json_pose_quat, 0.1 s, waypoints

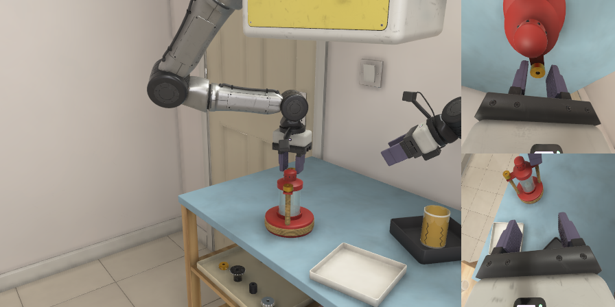R 278 -4 239, -18 80 -58, 98 22 0, 66. L 226 253 154, 0 0 -100, -23 97 0, 35. Base. Camera -713 -417 598, 68 65 -33, 69 -73 -3
{"right": {"position": [0.278, -0.004, 0.239], "rotation": [0.359, -0.556, -0.692, -0.289], "gripper": 0.066}, "left": {"position": [0.226, 0.253, 0.154], "rotation": [0.001, 0.118, -0.993, 0.002], "gripper": 0.035}, "base": [0.000, 0.000, 0.000]}

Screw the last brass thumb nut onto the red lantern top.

{"right": {"position": [0.278, -0.005, 0.239], "rotation": [0.359, -0.555, -0.693, -0.289]}, "left": {"rotation": [0.001, 0.363, -0.932, 0.002]}}
